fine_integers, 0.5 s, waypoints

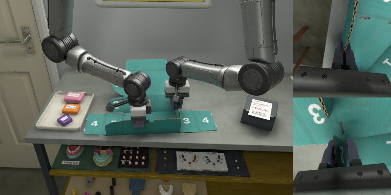R 136 -94 46, -1 -1 -100, -10 100 -1, 24. L -10 52 55, 1 0 -100, 99 11 1, 3. Base. Camera -780 -22 704, 82 5 -57, 5 -100 0
13595,-9424,4636,1532,-31318,120,2379,-1000,5234,5499,20965,23311,146,255,0,0,0

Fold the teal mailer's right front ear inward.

10631,-9773,2232,1533,-31345,101,2379,-929,5313,5118,20888,23236,83,28,5,12,-2
